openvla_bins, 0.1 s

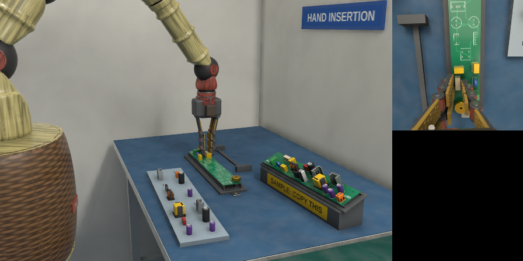R 36 66 1411, 1 97 24, -95 9 -31, 14. Base. Camera 466, -2 -97 -25

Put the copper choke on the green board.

128 122 127 128 128 128 27 128 128 128
